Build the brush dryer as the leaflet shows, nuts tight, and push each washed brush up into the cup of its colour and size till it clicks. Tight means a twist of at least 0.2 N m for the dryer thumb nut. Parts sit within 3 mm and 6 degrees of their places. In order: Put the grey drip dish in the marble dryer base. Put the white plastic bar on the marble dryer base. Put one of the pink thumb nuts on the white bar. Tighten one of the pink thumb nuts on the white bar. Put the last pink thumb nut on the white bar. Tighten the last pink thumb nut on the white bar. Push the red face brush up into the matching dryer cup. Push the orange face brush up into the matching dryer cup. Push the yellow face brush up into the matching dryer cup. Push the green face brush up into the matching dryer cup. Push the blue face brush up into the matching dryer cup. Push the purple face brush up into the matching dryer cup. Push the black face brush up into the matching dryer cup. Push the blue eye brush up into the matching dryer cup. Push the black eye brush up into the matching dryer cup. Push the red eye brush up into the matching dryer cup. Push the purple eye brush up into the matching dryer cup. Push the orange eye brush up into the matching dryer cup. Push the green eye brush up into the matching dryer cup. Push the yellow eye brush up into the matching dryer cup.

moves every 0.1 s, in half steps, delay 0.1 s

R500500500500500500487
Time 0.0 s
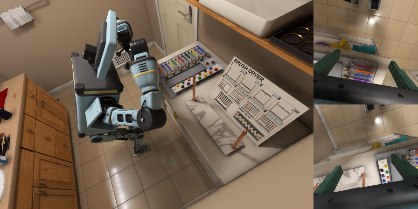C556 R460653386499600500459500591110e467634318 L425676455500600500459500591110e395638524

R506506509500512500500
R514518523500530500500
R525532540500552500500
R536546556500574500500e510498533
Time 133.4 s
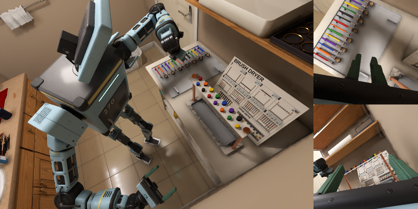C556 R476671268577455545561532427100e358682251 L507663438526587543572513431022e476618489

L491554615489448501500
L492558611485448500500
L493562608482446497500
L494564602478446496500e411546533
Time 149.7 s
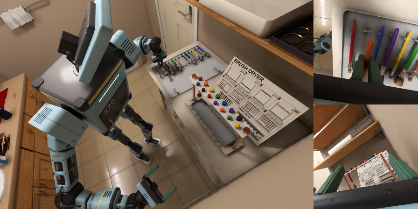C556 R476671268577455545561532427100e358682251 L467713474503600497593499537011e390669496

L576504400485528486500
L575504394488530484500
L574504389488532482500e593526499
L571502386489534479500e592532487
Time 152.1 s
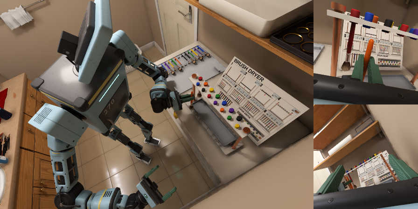C556 R476671268577455545561532427100e358682251 L520682375598501519519499402011e465698439

L574500517
L566500515
L551502511
L527500507
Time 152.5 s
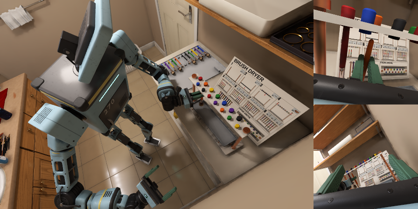C556 R476671268577455545561532427100e358682251 L535682378598499520520501402011e467696441

L508500502
L500500500
hold
L500498500
L500486500
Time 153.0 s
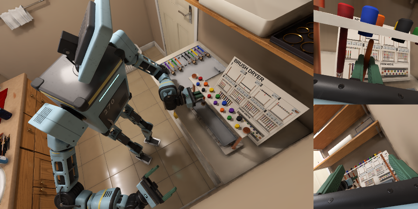C556 R476671268577455545561532427100e358682251 L537682378598500520520501402011e468695442

L500472500
L500466500
L500464500
L500470500501500498500
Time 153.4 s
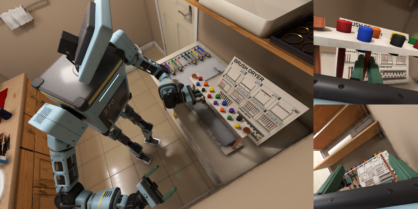C556 R476671268577455545561532427100e358682251 L537676378598500520520501402011e469694441

L501480498
L500492500
hold
hold
L500498500
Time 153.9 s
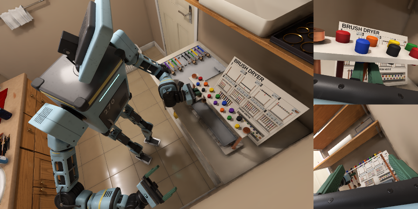C556 R476671268577455545561532427100e358682251 L537673378598500520520501402011e470693441

L500500500
L496502499
hold
L494502498
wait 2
L494502498500500500514
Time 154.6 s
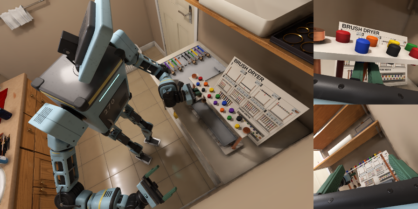C556 R476671268577455545561532427100e358682251 L537673378598499520520501402011e470693441

L494502498500500500511
L496502499
hold
L490502497
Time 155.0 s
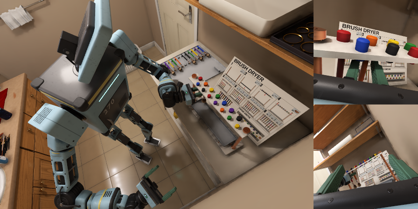C556 R476671268577455545561532427100e358682251 L536673378598499520520501402025e470694441

L467502493
L439504488
L414508482499500502500e448538476
L412516487494500507500e423552472
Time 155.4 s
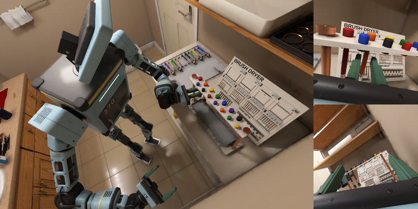C556 R476671268577455545561532427100e358682251 L527674376598499519519501402022e468696440

L435528502486500513500e420546483
L459550522476498523500e416540499
L474574545464496534500e418530520
L480594563451494545500
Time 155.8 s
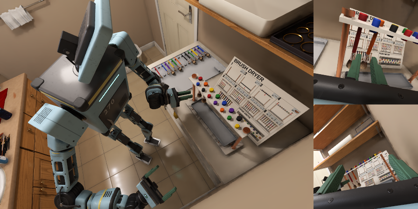C556 R476671268577455545561532427100e358682251 L514683378597516519520490403022e450705436

L482600576443490553500
L482600586440484557500
L484590595440478555500
L489576605445472552500
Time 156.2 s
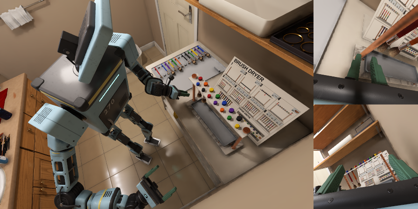C556 R476671268577455545561532427100e358682251 L511704396580559511539463416022e435708447

L498558609450470549500
L510538614453468544500
L517516618460466535500
L522502621465464530500
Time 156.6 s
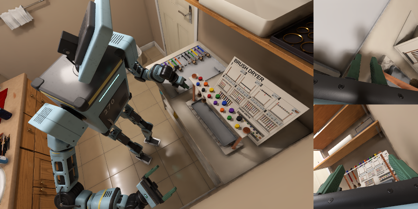C556 R476671268577455545561532427100e358682251 L512715420554584500570455444022e426707457

L527492619470466527500
L529488619475466524500
L528488621479466524500e544464563
L526488622484466523500e536438600
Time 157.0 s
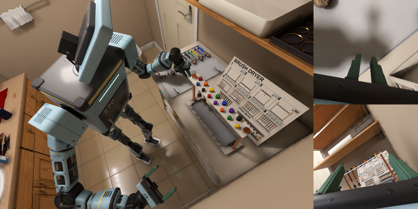C556 R476671268577455545561532427100e358682251 L518713446537593492589462474022e432704462

L524486624488466522500e529420611
L524486624493464521500e524410606
L524488624494464521500e523402595
L523488624497464518500e528418565
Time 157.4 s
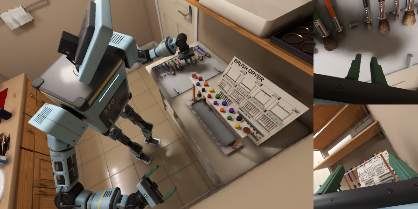C556 R476671268577455545561532427100e358682251 L524711473523597492597477501022e439688484

L525488626502464515500e536442536
L524490624505466514500
L524488624505466512500
L520492613506470510500
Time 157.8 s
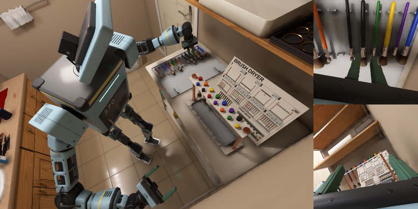C556 R476671268577455545561532427100e358683251 L530708500513599497596488527022e447674494

L517502595509474506500
L513516568508482502500
L509532537506490502500
L507532514
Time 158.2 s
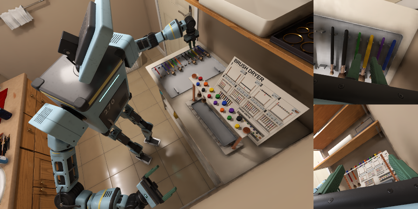C556 R476671268577455545561532427100e358682251 L533709518509600503590491543022e454665496

L503518503
L500506500
hold
hold
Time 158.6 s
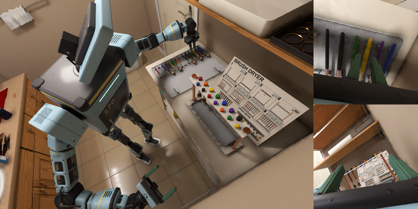C556 R476671268577455545561532427100e358682251 L534712519509600504590491544022e455665495

L505514497
L510528494
L512540493
L509542496
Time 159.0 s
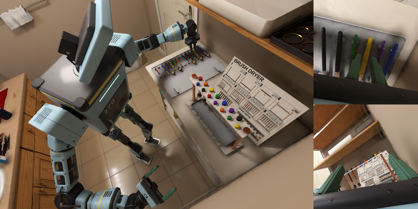C556 R476671268577455545561532427100e358682251 L535716518509600504590491543022e456666494

L507538498
L504530499499500498500
L502518501
hold
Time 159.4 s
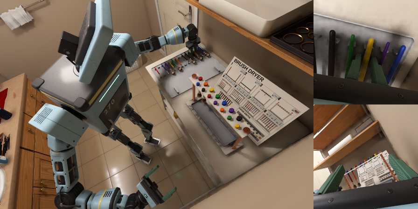C556 R476671268577455545561532427100e358682251 L536724518509600503590490543022e458668491

hold
L500500500500500500478
hold
hold
hold
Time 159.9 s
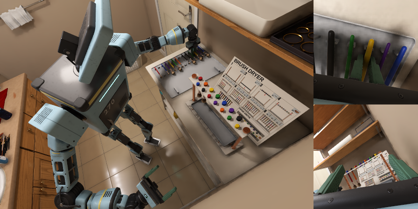C556 R476671268577455545561532427100e358682251 L536724518509600503590490543012e458668491

hold
hold
L500476500
L499454498500502500500
L497442487500504500500
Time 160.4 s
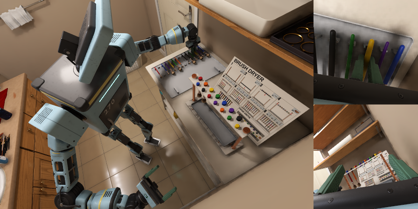C556 R476671268577455545561532427100e358683251 L536721518510599503590490543011e458668491

L492446469498506499500
L487464441494514498500
L480488412493520496500
L475500390491526494500e460548487
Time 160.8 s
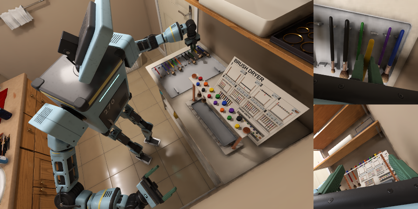C556 R476671268577455545561532427100e358682251 L534712509511599501593490536011e454667494

L472502377491528494500e461550482
L471500373492530492500e464546480
L471502373492530490500
L474500371493528488500
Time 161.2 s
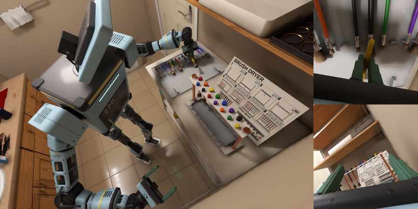C556 R476671268577455545561532427100e358682251 L528712483516598493597485517011e445677491

L474500371493528486500
L474500371496530484500
L474500371496530482500e484532475
L474500371498528483500e491530473
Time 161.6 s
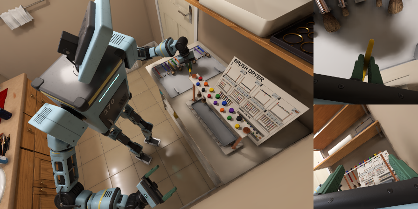C556 R476671268577455545561532427100e358682251 L521711455525596486597475496011e439684487

L474500371501528482500e497526472
L475498374503528480500e503522472
L475498374503526480500e510524470
L473496373506526479500e520524464
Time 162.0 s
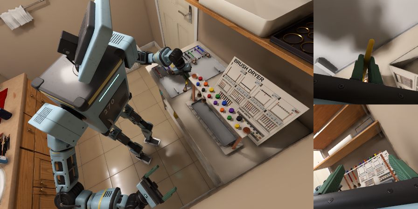C556 R476671268577455545561532427100e358682251 L515711428534592481589462477011e438690482

L473496373506526477500e526526457
L479492375509528473500e530526450
L483486376513528466500e533526438
L492474378520530454500e538524433
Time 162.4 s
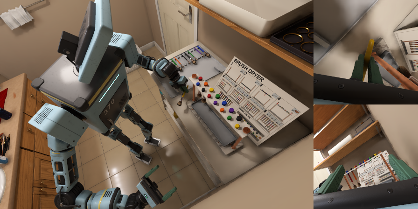C556 R476671268577455545561532427100e358682251 L509710401547585479574448457011e444696472

L504466383529532444500e544522427
L516456399541528436500e549514424
L522448415551520431500
L528444433559512433500
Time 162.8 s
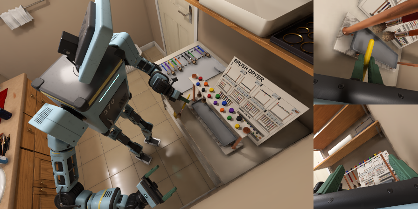C556 R476671268577455545561532427100e358683251 L510702377577563485536439430011e453700456

L530444448566506439500
L533442461570498444500e546488425
L532442471571490450500e513502425
L528450478562486460500e487514432
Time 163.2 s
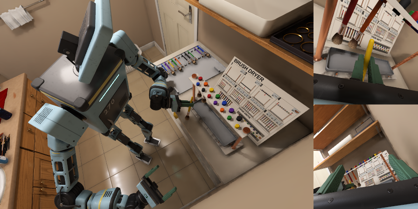C556 R476671268577455545561532427100e358682251 L517690366597524505513470405011e464698439

L530462487549486471500e474518448
L546476499534488482500e487510472
L563488510519492490500e510494492
L573494515507498496500
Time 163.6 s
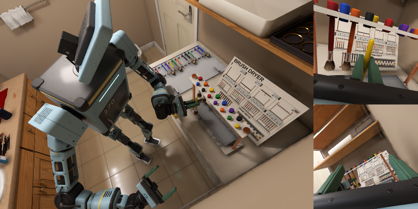C556 R476671268577455545561532427100e358682251 L525682364598501519519499402011e461701428

L574498517502500499500
L564502515
L549500511
L525500507
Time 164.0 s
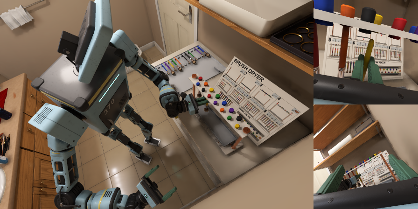C556 R476671268577455545561532427100e358682251 L540682367598499520520501402011e466698429

hold
L500500500
hold
L500498500
L502486501
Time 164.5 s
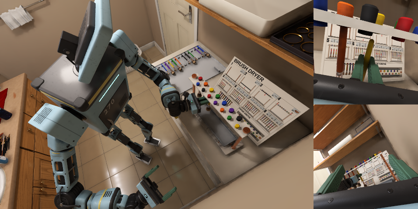C556 R476671268577455545561532427100e358682251 L542682367598499520520501402011e467697429

L502472501
L502464501
L500464500
L500472500
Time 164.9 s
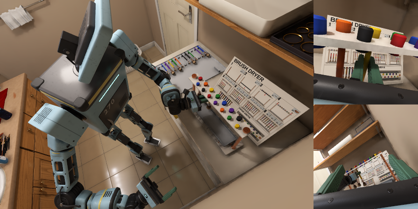C556 R476671268577455545561532427100e358682251 L543676368598499520520501402011e469696429

L500480500
hold
L500492500
hold
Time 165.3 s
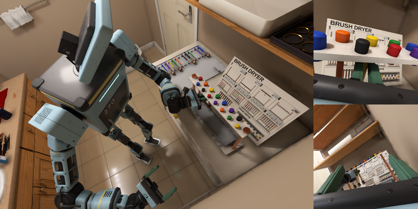C556 R476671268577455545561532427100e358682251 L542673367598500520520501402011e470695428

hold
L500496500
L500500500
L498500499
L496500499
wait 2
L496502499500500500515
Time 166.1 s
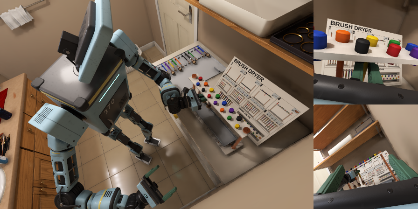C556 R476671268577455545561532427100e358682251 L542673367598500520520501402011e470695428

L496502499500500500511
hold
hold
L498502499
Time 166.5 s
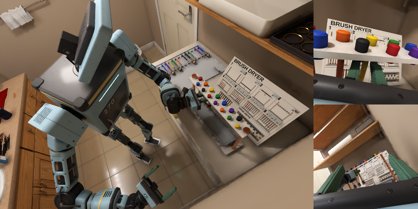C556 R476671268577455545561532427100e358682251 L542673367598500520520501402022e469695428

L478502496
L453502490
L425506485
L411510483498502501500
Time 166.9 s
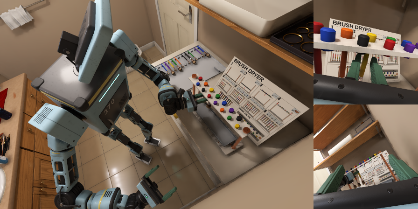C556 R476671268577455545561532427100e358682251 L535674366598500520520501402022e468697427

L422518496491504510500
L446530515483504518500
L467552539469506533500
L476572562456508549500e455520563
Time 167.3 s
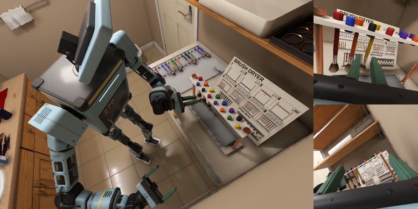C556 R476671268577455545561532427100e358682251 L520679367598512516517493402022e459702428

L473582580448504559500
L468584591446500564500
L464580598447494567500
L461572601450486565500
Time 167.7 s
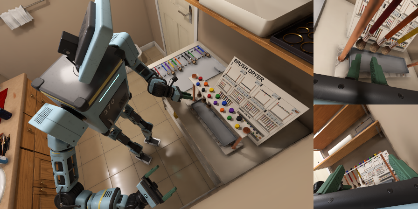C556 R476671268577455545561532427100e358682251 L514697385582557500524466409022e448706444

L462560606457480563500
L464546613462474558500e443500537
L467532618466468551500e449500522
L469520620469462546500e462490536
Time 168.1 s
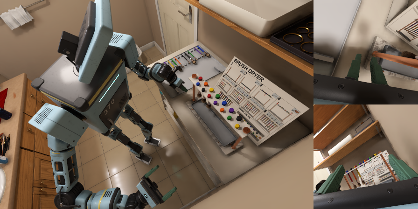C556 R476671268577455545561532427100e358682251 L507709409550586488556458429022e434706457

L470508622475458539500e479470571
L474498625481456534500e483450599
L475496628485452533500e480436608
L474492625488452530500e475426605
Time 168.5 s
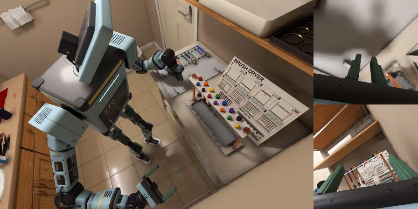C556 R476671268577455545561532427100e358682251 L501710436528595484585468458022e427700471

L474494623492452529500e468420597
L474492625497450528500e469412587
L474492625502448525500e467406578
L474494625505446522500e468404568
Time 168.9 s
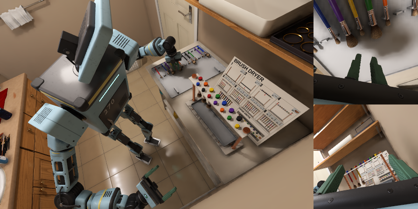C556 R476670268577455545561532427100e358682251 L496708463513598487599486495022e421683492

L475492626508446519500e468416552
L477490620511450515500e479434534
L481498598512460511500e483464516
L485508573510470509500
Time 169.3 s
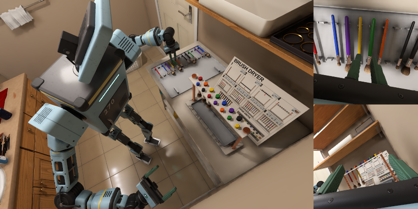C556 R476671268577455545561532427100e358682251 L492707490503600496595498532022e415665504

L491524543505482503500
L494536521504492501500
L498526508
hold
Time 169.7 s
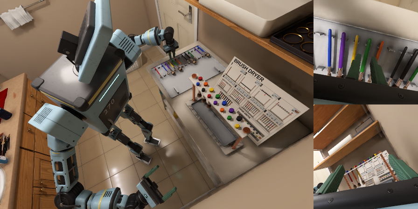C556 R476671268577455545561532427100e358682251 L490712498501600500590499543022e413664504

L501500498500500500500
hold
L501502498
L505514495
L508528492
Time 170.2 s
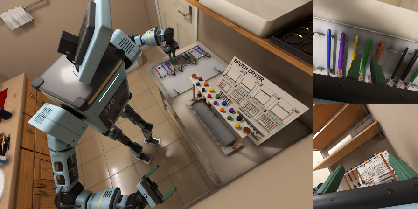C556 R476671268577455545561532427100e358682251 L490713498501600500590499543022e413665504

L509540490500498500500
L506544493
L503540497
L502532499
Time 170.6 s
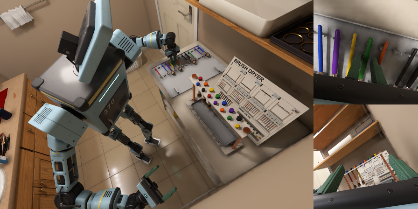C556 R476671268577455545561532427100e358682251 L492721496501600500590499544022e414666503

L500518500
L500506500
hold
L500500500500500500478
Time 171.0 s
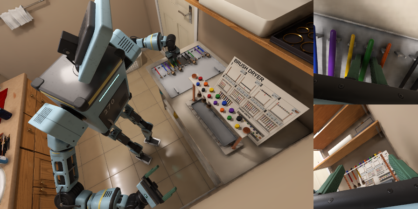C556 R476671268577455545561532427100e358682251 L492725496501600500590499544022e414668502

hold
hold
hold
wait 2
L500476500
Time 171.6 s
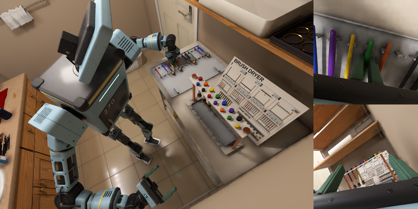C556 R476671268577455545561532427100e358682251 L492725496501600500590499544011e414668502

L501452498
L502442484496504499500
L505446464492508498500
L511466433489514493500
